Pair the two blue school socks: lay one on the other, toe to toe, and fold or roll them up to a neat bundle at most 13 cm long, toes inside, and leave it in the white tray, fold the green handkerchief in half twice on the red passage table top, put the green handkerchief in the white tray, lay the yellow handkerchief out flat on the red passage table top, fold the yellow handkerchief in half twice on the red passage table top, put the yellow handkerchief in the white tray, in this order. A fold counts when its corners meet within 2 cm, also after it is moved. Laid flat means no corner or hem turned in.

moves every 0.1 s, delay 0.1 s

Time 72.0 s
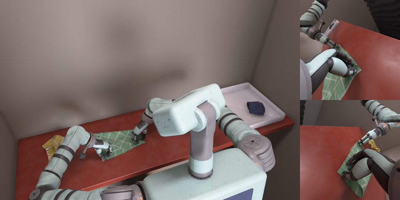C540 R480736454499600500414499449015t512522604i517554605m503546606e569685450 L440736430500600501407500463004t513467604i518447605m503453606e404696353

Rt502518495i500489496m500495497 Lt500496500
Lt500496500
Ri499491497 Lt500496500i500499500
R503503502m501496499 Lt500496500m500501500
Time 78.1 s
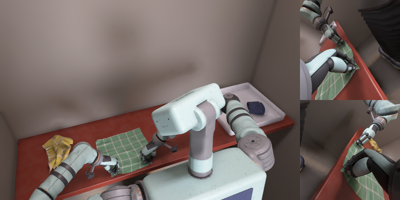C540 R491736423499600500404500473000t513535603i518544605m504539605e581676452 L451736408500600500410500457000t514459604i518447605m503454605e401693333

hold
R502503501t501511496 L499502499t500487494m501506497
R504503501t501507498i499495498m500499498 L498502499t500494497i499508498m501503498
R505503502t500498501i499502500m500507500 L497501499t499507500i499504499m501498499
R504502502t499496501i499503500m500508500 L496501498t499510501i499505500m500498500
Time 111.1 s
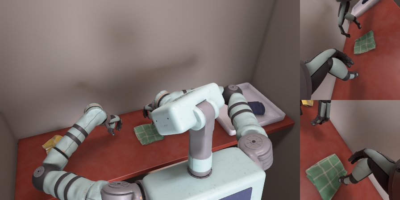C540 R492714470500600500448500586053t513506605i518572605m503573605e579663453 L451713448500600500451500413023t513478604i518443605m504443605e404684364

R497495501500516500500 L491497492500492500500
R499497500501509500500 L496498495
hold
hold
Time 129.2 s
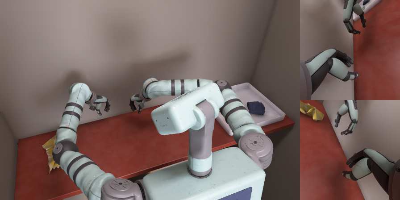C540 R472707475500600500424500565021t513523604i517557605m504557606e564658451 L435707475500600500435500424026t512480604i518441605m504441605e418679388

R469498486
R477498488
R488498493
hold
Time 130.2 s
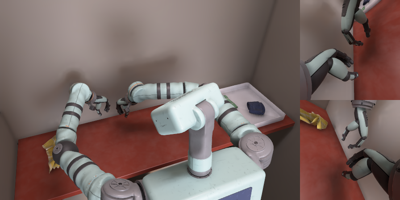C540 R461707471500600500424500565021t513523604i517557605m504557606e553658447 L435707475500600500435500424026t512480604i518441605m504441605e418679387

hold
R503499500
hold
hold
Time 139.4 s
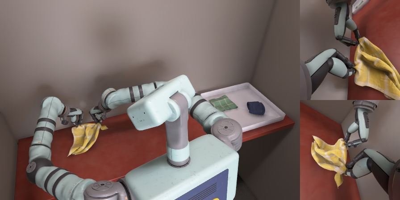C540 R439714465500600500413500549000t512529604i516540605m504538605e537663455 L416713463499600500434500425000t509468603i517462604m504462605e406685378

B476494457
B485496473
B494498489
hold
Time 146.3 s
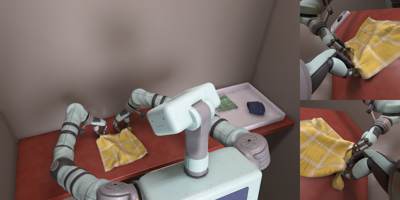C540 R458730469500600500404500473021t513522605i518557605m503556605e543682442 L433730460500600500410500457000t510467603i517461605m504462605e415693380

R502489498
R502481496500499500500t500499500i500501500m500501500
R504475490500497500500
R505472483500495500500
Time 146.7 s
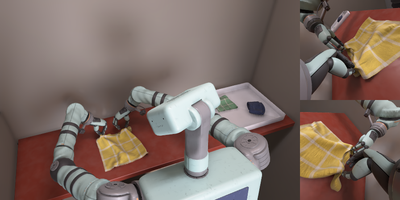C540 R458723467500600500404500471023t513521605i518557605m503557605e545679444 L433730460500600500410500457000t510467603i517461605m504462605e415693380

R507475472500494500500e514490509
R508481462500494500500e518492509
R510485456499494500500
R510487455499494500500
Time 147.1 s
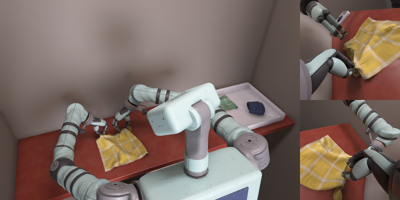C540 R461715452500600501407500463023t513521604i518558605m503557605e553675448 L433730460500600500410500457000t510467603i517461605m504462605e415693380

R509489458499494500500
R508491462499494500500
R507492468499495500500
R505493475499495500500
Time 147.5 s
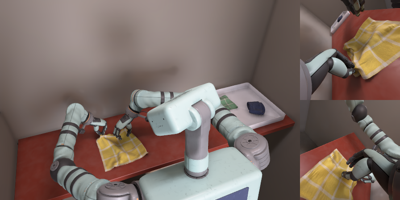C540 R464711436500600501411500455023t513521604i518558605m503557605e557674449 L433730459500600500410500457000t510467603i517461605m504462605e415693380

R503496486499496500500
R502498495
hold
hold
R494506492500501500500
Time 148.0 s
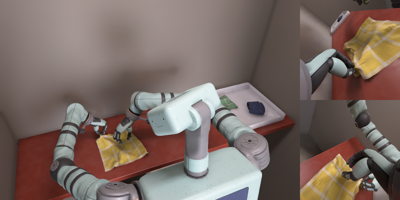C540 R465710432500600500412500452023t513521604i518558605m503557605e557674449 L433730460500600500410500457000t510467603i517461605m504462605e415693380

R485514484
R479519478500501500500
R475524475
R476528475500501501500
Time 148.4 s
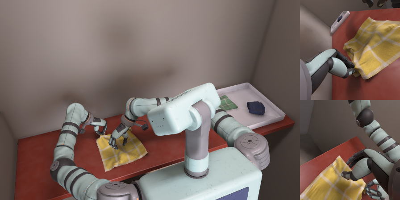C540 R457718425500600499412500453023t513521604i518558605m503557605e547678445 L433730460500600500410500457000t510467603i517461605m504462605e415693380

R479531477
R486531484501501501500
R493529491501502500500
R498521496
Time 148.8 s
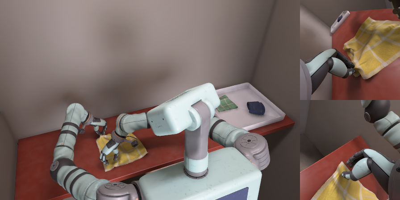C540 R448733417501600500411500455023t513521604i518558605m503557605e540686439 L433730459500600500410500457000t510467603i517461605m504462605e415693380

R500514498
R501507499
hold
hold
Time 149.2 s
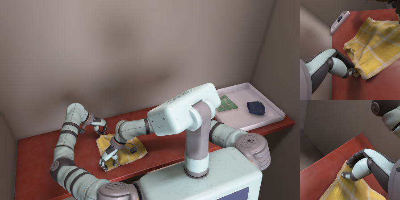C540 R448736416500600500411500455023t512521604i518557605m503557605e540688438 L433730459500600500410500457000t510467603i517461605m504462605e415693380

hold
Rt501503500i500498500m500498500
Rt501505500i500496500m500496500
hold
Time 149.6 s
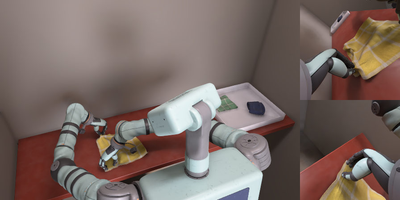C540 R448736416500600500411501455023t512521604i518557605m503556605e540688438 L433730459500600500410500457000t510467603i517461605m504462605e415693380

Rt501500500i500496500m500496500
Ri500496500m500496500
Ri500496500m500496500
Ri500496500m500496500
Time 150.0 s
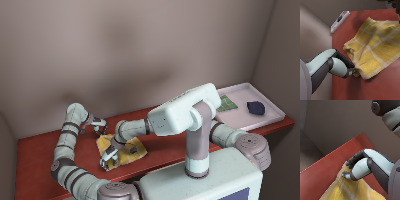C540 R448736416501600500411501455018t512520604i518552605m503551605e539688438 L433730459500600500410500457000t510467603i517461605m504462605e415693380

Ri500496500m500496500
Ri500496500m500496500
Ri500496500m500496500
Ri500496500m500496500
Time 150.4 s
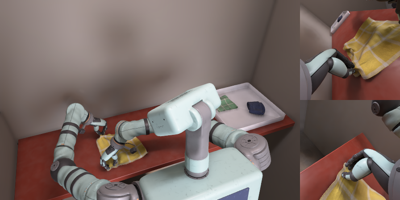C540 R448736416500600500411500455014t512520604i518547605m503547605e539688438 L433730459500600500410500457000t510467603i517461605m504462605e415693380

Ri500496500m500496500
Ri500496500m500496500
Ri500496499m500496500
Ri500496499m500496500
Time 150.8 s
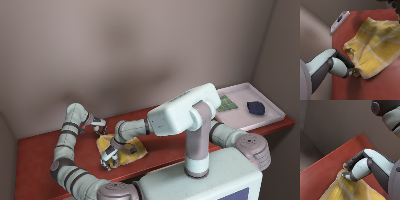C540 R448736416500600500411501455009t512520604i518542605m503542605e539688438 L433730459500600500410500457000t510467603i517461605m504462605e415693380

Rt501506500i500499500m501500500
Rt501512498i499496499m500499499
Rt502518496i499492497m500497498
R501503500t502519495i499491496m500495498 L501498500
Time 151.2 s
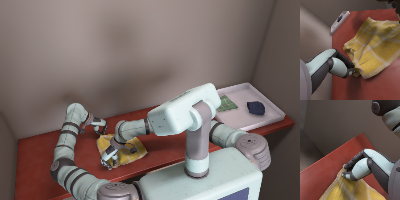C540 R448737416501600501411501455002t513524604i517538604m504540605e539688438 L433730459500600500410500457000t510467603i517461605m504462605e415693380

R501496499i499492496m500495498 L501495499
R501487499t501512496 L501491499
R501477499t502512496i498492496m501495498 L501487499
R502471499t502512496m501495498 L502486499
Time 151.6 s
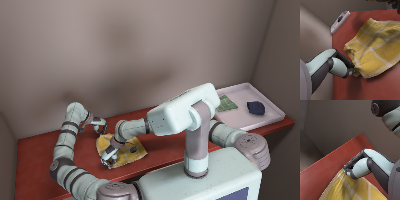C540 R448733416501600500411501455000t512531603i519536603m503538604e540685439 L433728460500600500410500457000t510467603i517461605m504462605e414692380

R502472499t502512496 L502486499
R502477499e499485503 L501488499
R501487500t502513496 L501493499
R501495500 L501497499
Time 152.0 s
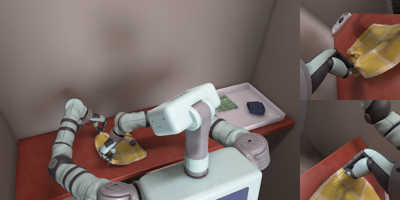C540 R448723416500600500411500455000t512532603i519536603m503537604e540679441 L433723460500600500410500457000t510467603i517461605m504462605e414689380

hold
hold
hold
R509491500 L508490500
R517482501500501500500 L515481502
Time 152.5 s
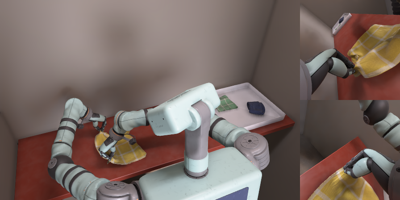C540 R449721416500600500411500455000t512532603i519536603m502537605e541678442 L434721460500600500410500457000t510467603i517461605m504462605e414689380

R523476502 L521475504500501501500
R528471503500501500500 L526470505
R531468504500501500500 L529467505500501500500
R533467504499501500500 L531466505
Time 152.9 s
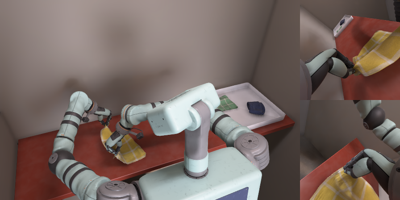C540 R460710418500600501410500457000t512532603i519536603m502537605e551671448 L445709462499600500409500458000t510467603i517461605m504462605e416683385

R535468505499501500500 L533468507500501499500
R537470507500501499500 L535470508
R539472508500501499500 L537473508500501500500
R540475509500501500500 L539476509
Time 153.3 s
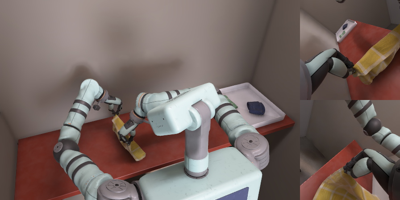C540 R474698421500600500409500459000t512533603i519536603m502537605e566663452 L458698465500600500409500459000t510467603i517461605m504462605e421676392

R541478510500501500500 L541478510500501500500
R542479511499502499500 L541480510
R542481511 L541481510501501500500
R541482511500501499500 L540482510
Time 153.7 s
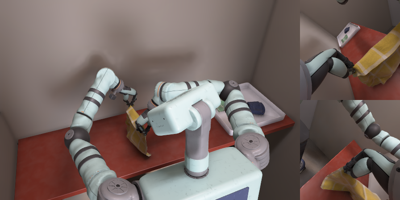C540 R492689425499600500408499461000t512533603i519536603m502537605e585658453 L475689470500600500408500460000t510467603i517461605m504462605e432669400

R537483510 L535484509500501500500
R532485508 L530486507
R525488506 L523489505
R517493504 L516493503
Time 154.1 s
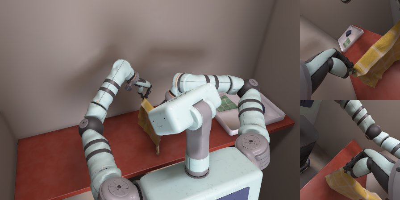C540 R508682430499600500408500462000t512533603i519536603m502537605e600655450 L491682475499600499408499462000t510467603i517461605m504462605e443663406

R504502501 L504502500
R493512497 L493512496
R484520494 L483520494501500499500
R478524492 L478524492
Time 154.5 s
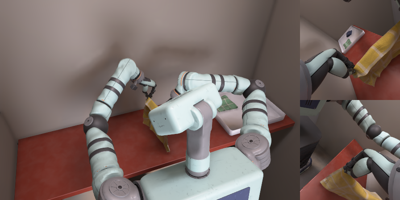C540 R509686430500600500408500461000t512533603i519536603m502537605e598658451 L491686475499600500408499462000t510467603i517461605m504462605e441668405

R474524491 L474524490
R471524489 L471524489
R470524488500500501500 L470524488499500501500
R470524488499500502500 L470524488499500502500
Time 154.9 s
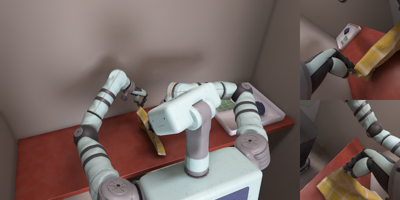C540 R497697426500600500408500461000t512533603i519536603m502537605e586665453 L480697471500600500408500462000t510467603i517461605m504462605e431677399

R470524489499500504500 L470523489498500503500
R471524489499500505500 L470523489498500505500
R471524489498501506500 L471524489498500505500
R471524489498501506500 L471524490498500505500
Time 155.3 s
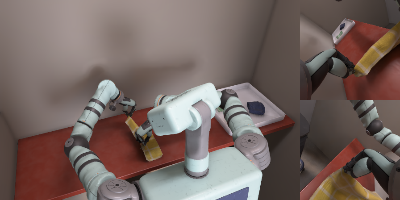C540 R483709422495600498408495461000t512533603i519536603m502537605e574675453 L466709466494600498408494462000t510467603i517461605m504462605e424682393

R471524490498500506500 L471524490498500506500
R470524490498500506500 L470523489498500506500
R469523489498500506500 L470522489497500505500
R468520489499500506500 L469520489497500505500
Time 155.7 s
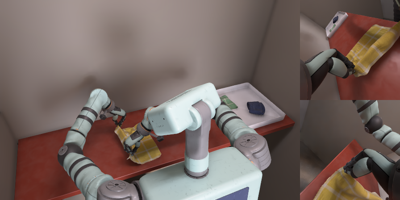C540 R467721417486599493409485462000t512533603i519536603m502537605e564687449 L450721461486599494409485462000t510467603i518461605m504462605e419686387

R467517489499500506500 L467516489498500505500
R466513488498501506500 L465512488498500505500
R464508487498501505500 L465508487498500505500
R464505487499500504500 L465505487499500504500
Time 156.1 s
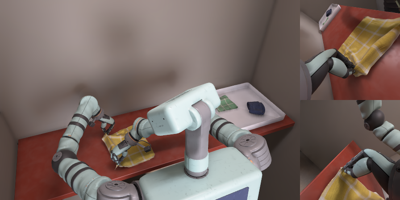C540 R454728412480598491410478462000t512533603i519536603m502537605e552694442 L436727457480598491410478462000t510467603i518461605m504462605e415687382

R469506489 L469506488
R476508491 L476509491
R486511495 L486511495
R495511499501501500500 L496511498500500500500
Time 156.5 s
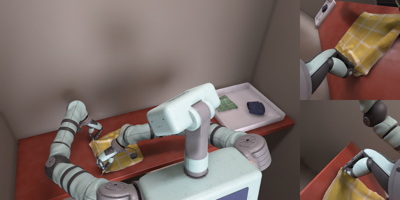C540 R440732408478597490411476462000t512533603i519536603m502537605e542696436 L423732453478597491410476463000t510467603i518461605m504462605e412689378

R499509500503500494500 L500508499503500495500
R499506499505500488500 L500506499505500488500
R499504498506500486500 L498505498506500485500
R499504498506500487500 L499504498506500487500
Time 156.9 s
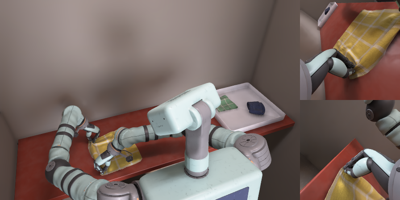C540 R439736408492600496408492461000t512533603i519536603m502538605e535691433 L422736453493600497408492462000t510467603i517461605m504462605e412693376

R501503499504501492500 L500502499504500492500
R502503500 L501502499
R502502501500500499500
hold
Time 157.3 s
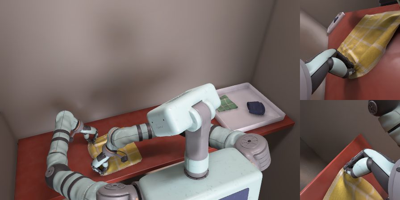C540 R439736407499600500408500462000t512534603i519536603m502538605e532688432 L422736452500600501408500462000t510467603i517461604m504462605e412695375

hold
R502497502500500501500 L501500499
R503492503499500503500
R504486503496500508500 L501499500
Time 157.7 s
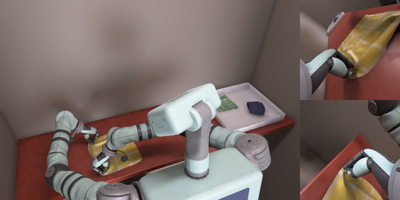C540 R440736408499600500408499461000t512534603i519536603m502538605e533688433 L422736452500600501408500462000t510467603i517461604m504462605e412695375

R505482503494500513500 L501498499
R505482502494500515500 L502497499
R506483502494500514500 L502496499
R505485502494500514500 L501495499
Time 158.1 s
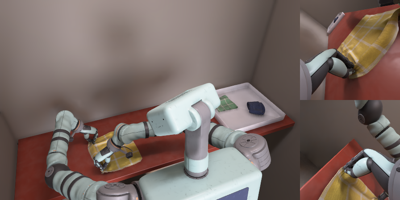C540 R440729409480598492410479462000t512533603i519536603m502538605e542694437 L422736453500600500408500462000t510467603i517461604m504462605e412694374

R504489501495500513500
R503494501497500508500
R502497500
hold
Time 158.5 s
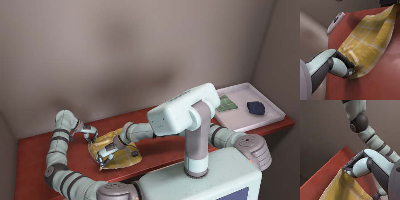C540 R441725410466593486414463464000t512533603i519536603m502538605e547699438 L422735452500600500408500462000t510467603i517461604m504462605e412694374

hold
R502506499 L503498500
R504512500 L505498501
R507514501 L506499501
